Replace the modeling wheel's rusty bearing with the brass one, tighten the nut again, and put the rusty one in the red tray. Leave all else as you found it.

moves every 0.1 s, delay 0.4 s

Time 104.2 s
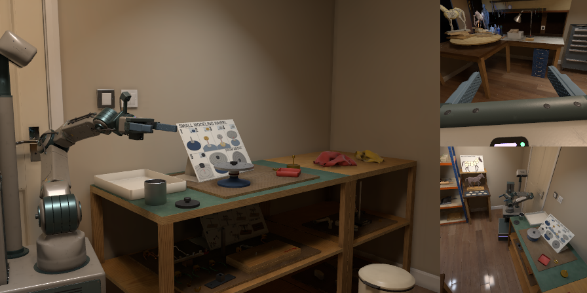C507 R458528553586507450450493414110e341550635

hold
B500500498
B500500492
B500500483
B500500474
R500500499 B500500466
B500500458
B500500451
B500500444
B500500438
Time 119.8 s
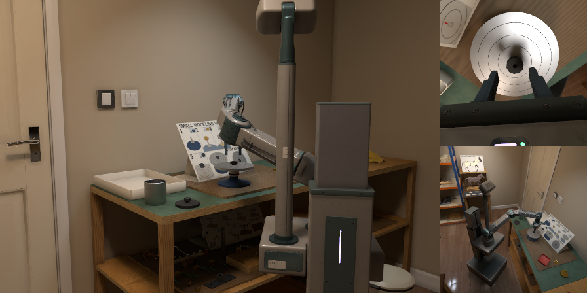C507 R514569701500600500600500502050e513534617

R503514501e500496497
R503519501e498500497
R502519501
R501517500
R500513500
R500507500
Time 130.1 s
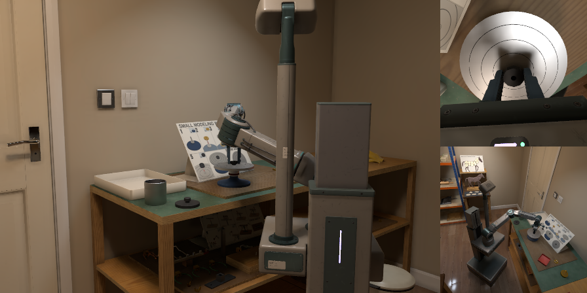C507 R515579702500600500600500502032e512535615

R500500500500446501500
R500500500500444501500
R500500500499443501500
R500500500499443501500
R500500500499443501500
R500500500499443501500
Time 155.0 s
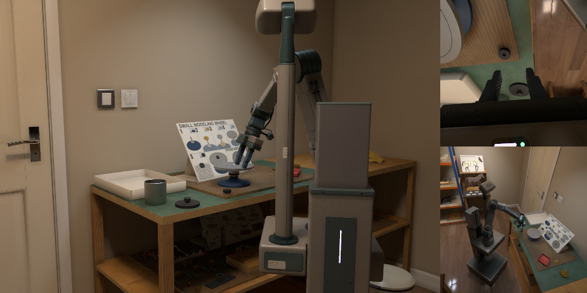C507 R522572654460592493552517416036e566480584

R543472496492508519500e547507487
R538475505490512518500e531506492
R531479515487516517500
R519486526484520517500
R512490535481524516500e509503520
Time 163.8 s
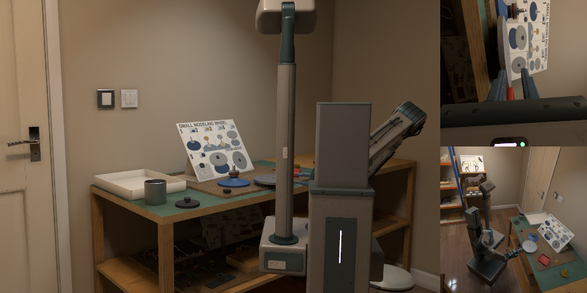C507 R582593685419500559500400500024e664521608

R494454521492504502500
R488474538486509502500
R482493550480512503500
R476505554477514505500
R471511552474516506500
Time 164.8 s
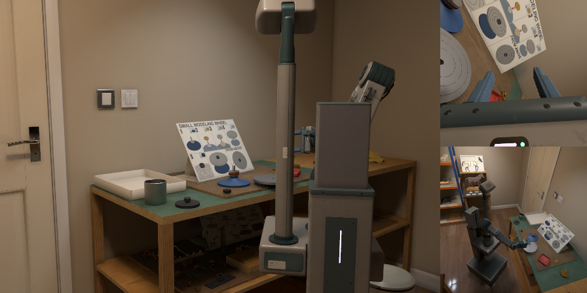C507 R574558709431520570510407536064e631489601

R444517497468516508500
R444516487469515507500
R446513479471513505500
R449511473473511503500
R456509471476509502500
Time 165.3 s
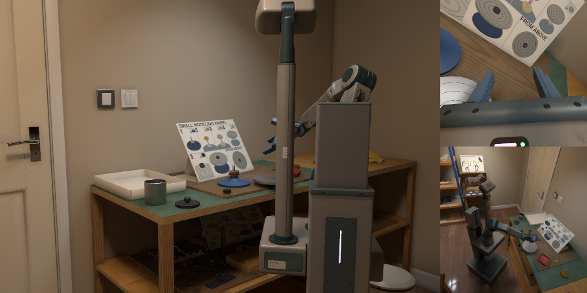C507 R551566722447551568537442572064e620491616

R462507471480507501500
R470504475484506501500e488504510
R477503480488505501500
R485502486492503500500
R493501494496501500500
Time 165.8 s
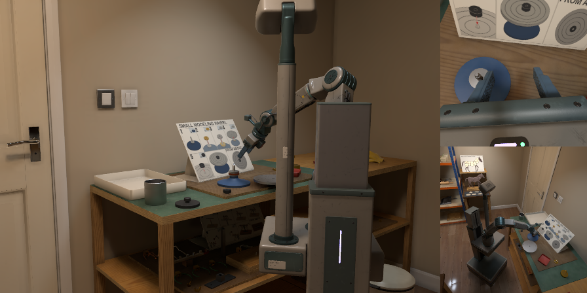C507 R524573712456576547558484580064e606492625

R498500498
hold
hold
R500508499
R500517498
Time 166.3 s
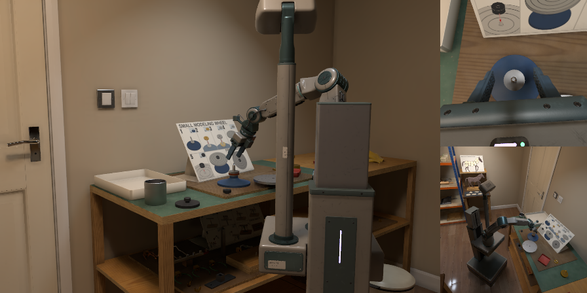C507 R514574703458584535564500577064e601494629

R500523498
R501524499
R501525500
R500523500
R500520500
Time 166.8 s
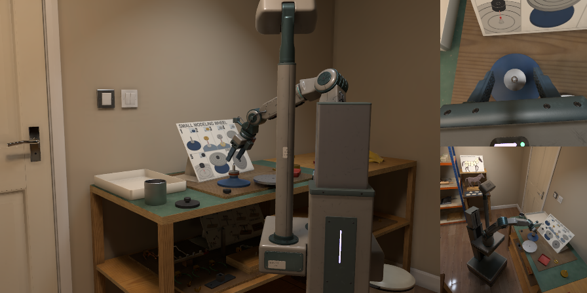C507 R514576702458584535564500577064e601494629

R500515500
R500509500
hold
R501500500
hold
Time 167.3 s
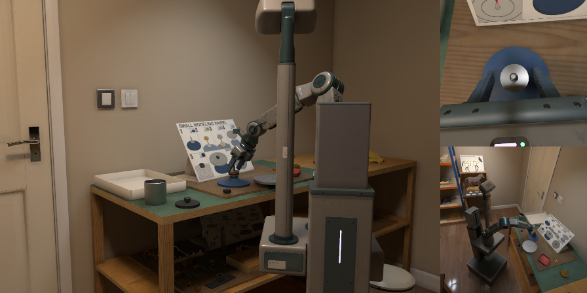C507 R514589702458584535564500577064e599497633

hold
hold
R500500500500500500460
R500500500500500500460
R500500500500500500460
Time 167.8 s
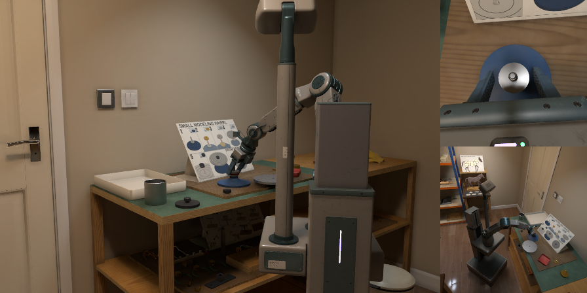C507 R514591702458584535564500577064e598497634

R500500500500500500490
R500496500500500500490
R500488500500500500490
R500480500
R500474499
R500472500
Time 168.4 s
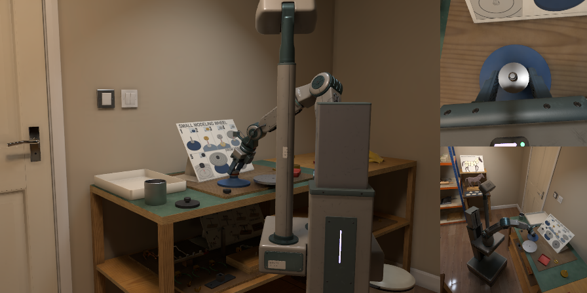C507 R514591702458584535564500577047e598497634

R500471500
R505472506500502500500
R515475516499507500500
R526482528499511499500e501498497
R532490536499513499500e501502502
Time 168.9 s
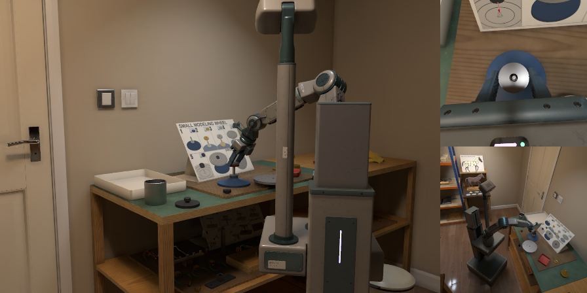C507 R514580702458584535564500577047e601495631

R535496541499513499500e502506507
R537499542500512500500
R537501542500512500500
R537502542500512500500
R536509541500513500500
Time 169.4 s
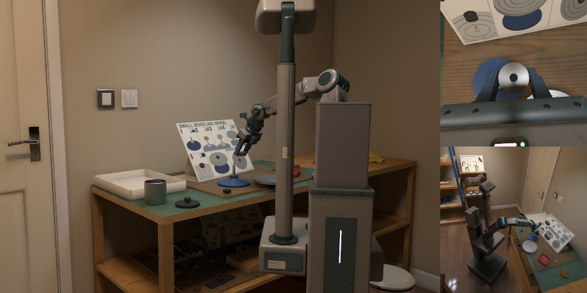C507 R523571712464585539573500568047e603494629

R534518538501514500500
R529528532502515500500
R522537525502515500500
R515541516501514500500
R508541508501511500500
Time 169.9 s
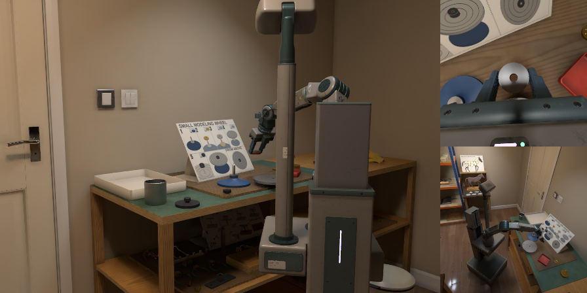C507 R543574735474585545587501548047e605500636

R503536502501509500500
R501530500501507501500
R500523499501504501500
R501518499
R500511499
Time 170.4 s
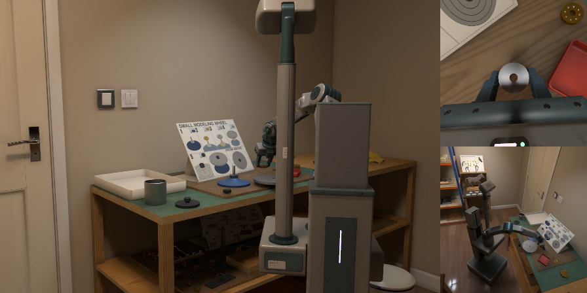C507 R552594745486585551596500527047e600507644

hold
hold
hold
R500502500500501500517
hold
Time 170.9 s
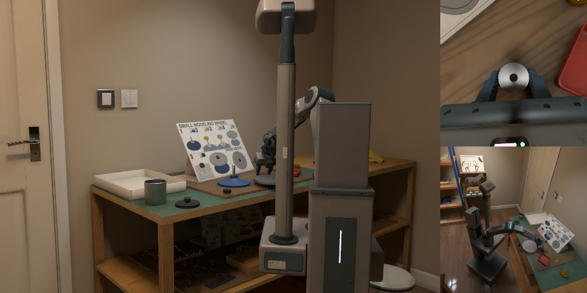C507 R552603745488584553597500522047e595509646

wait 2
R500499500
R500490500
R501479502
R506470510502501500500
R511469520504503501500
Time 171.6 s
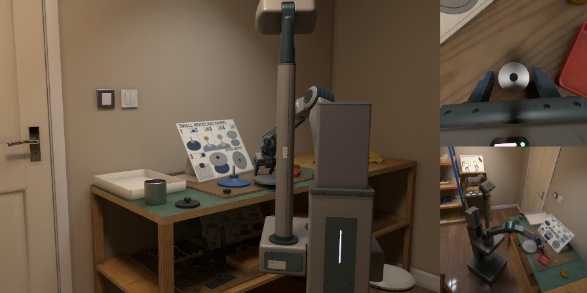C507 R552603745489584553598500521064e594509646

R518476533505504501500
R524484544505505501500e503517515
R527492550505505501500
R526496550506504500500
R527499548506504500500
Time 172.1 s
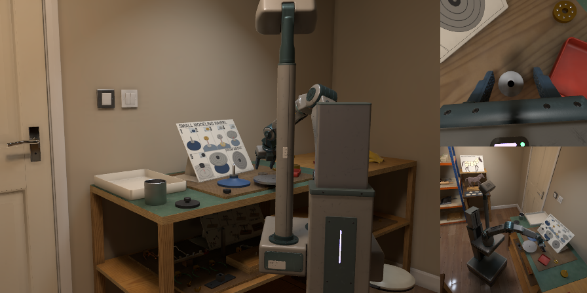C507 R554593749489582556598500520064e597507644

R525501546506504501500
R521502540505503501500
R518505534505503501500
R513508525504503501500
R509510518503502500500
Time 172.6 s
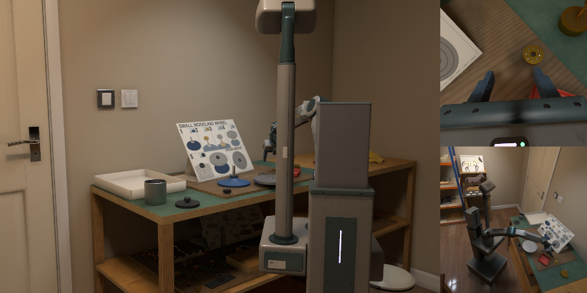C507 R566589770493578563599499513064e599520654

R505507509502501500500
hold
R500500500501500500500
hold
R499501499
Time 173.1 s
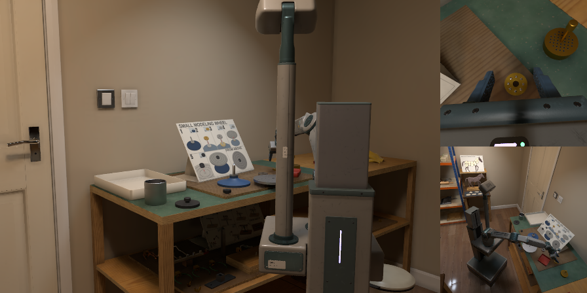C507 R576592788495573568600500507064e598536663

R499505495
R499511492
R499518493
R500521497
R500519499
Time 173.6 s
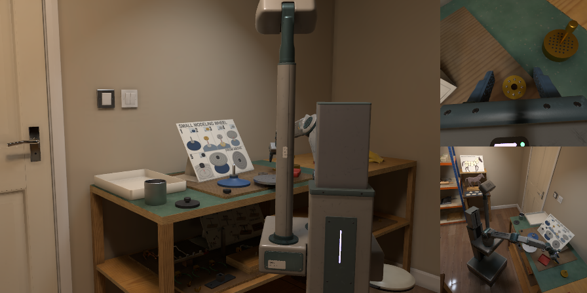C507 R576593789495572569600500507064e598537663

R500515500
R500508500
hold
R500500500
hold
